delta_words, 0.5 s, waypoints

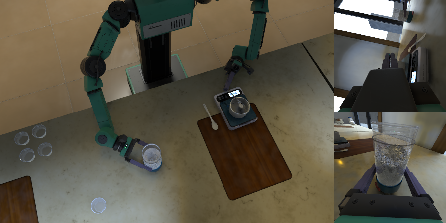R -62 1303 376, 90 24 -37, -38 0 -92, 74. L 268 1263 703, -38 -11 -92, -29 96 1, 2. Camera 1363, 0 91 42, 100 0 0

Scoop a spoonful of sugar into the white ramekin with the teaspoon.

R right 0 tipaway 0 close 6 L right 1 up 18 near 8 tipaway 3 ccw 6 tipleft 20 close 2
